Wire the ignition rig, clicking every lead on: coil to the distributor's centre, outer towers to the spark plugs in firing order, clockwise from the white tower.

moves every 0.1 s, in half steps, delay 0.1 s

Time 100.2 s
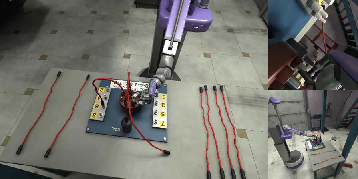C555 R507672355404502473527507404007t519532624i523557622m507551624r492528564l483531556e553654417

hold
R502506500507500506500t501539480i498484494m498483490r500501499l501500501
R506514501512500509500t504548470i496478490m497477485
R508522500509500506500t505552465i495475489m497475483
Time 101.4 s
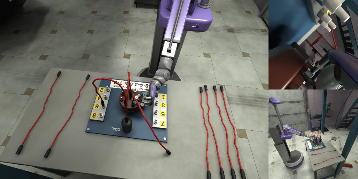C555 R509677354405496469530514406007t514529624i523554621m506550623r492529564l483531556e554660415

R498502500500496500500
hold
Rt514566445i493472483m495470476
R498504501
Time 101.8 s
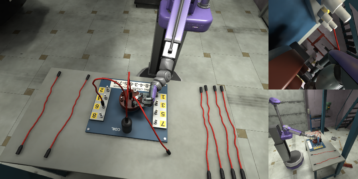C555 R509677354405495469530514406007t515528624i523552620m506548622r492529564l483531556e554660416

hold
R498502501
hold
R498500501
Rt510561456i494477487m496476482r500500501l500500502
Rt504539481i498494497m499496494r500499505l500500505
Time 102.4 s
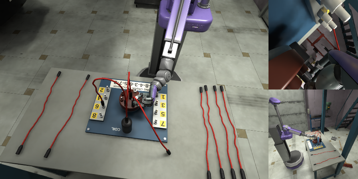C555 R509677354405496469530514406007t516528625i523552620m506548623r492529564l483531556e554659416

Rt500507496i501512502m501518501r499501510l500500509
Rt499498498i501516503m501521501r499501507l499501513
Rt500496498i501515502m500520501r499501505
Rt500496498i500509501m500509500r500501503
